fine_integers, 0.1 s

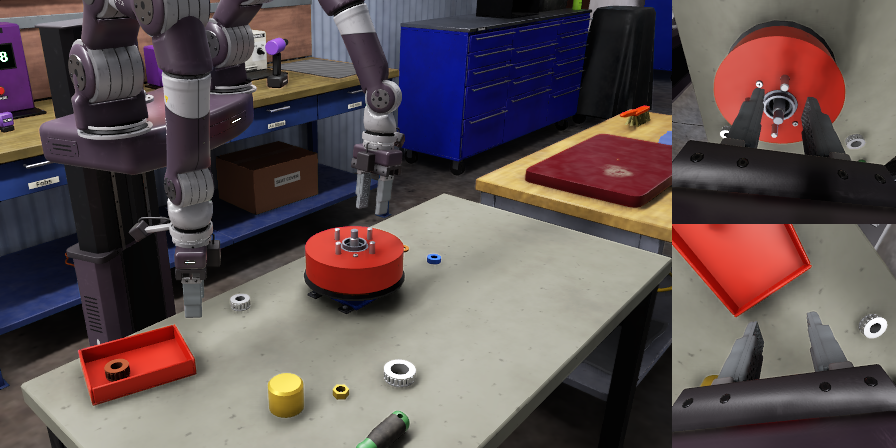R 259 -272 108, -9 4 -99, -51 86 8, 49. L 450 102 180, -5 -14 -99, 94 -35 0, 42. Base. Camera 869 -1058 668, -36 84 -40, 92 39 -1
25856,-27196,10775,8070,-29502,-913,4870,45030,10170,17965,25053,17407,-1780,4234,0,0,0

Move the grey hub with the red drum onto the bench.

28547,-23504,11915,9850,-28915,-843,4870,45046,10164,17985,25048,17402,-1784,4234,4,6,0
